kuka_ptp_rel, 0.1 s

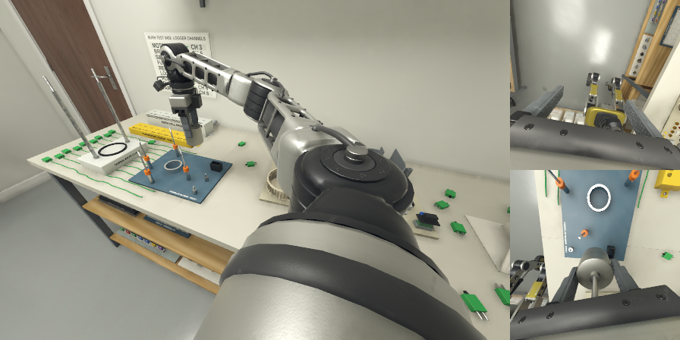R joints 89 59 -70 55 -101 105 -25, 498 -511 218, 0 0 -100, 34 -94 -1, 57. L joints 156 40 -110 104 -37 103 -119, 300 164 442, 0 0 -100, 0 -100 0, 110. Torso joints 401. Base. Head -66 38. Camera 76 -79 486, 32 -72 -62, -91 -41 0

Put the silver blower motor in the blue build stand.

R: PTP_REL {A1 0.03, A2 -0.53, A3 -0.13, A4 -0.87, A5 -0.17, A6 -0.10, A7 -0.34}
R: GRIP(47.1)
L: PTP_REL {A1 -0.33, A2 -0.17, A3 -0.13, A4 -0.33, A5 -0.19, A6 -0.03, A7 -0.26}
SET_base({forward 7.9, left 0.0, turn_left 0.00})
